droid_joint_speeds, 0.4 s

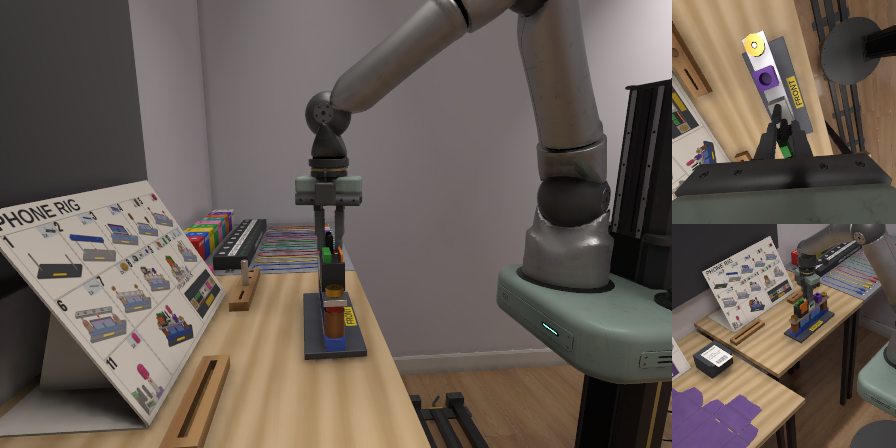R joints -35 24 -42 111 20 53 89, 500 9 960, 0 0 -100, -97 26 0, 21. Torso joints 486. Base. Camera 548 654 1129, -9 -98 -20, -100 9 -1

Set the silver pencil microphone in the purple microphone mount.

[-0.04, -0.07, -0.04, -0.05, -0.07, 0.10, 0.05, 0.77, 0.000, 0.000, 0.000, 0.000]
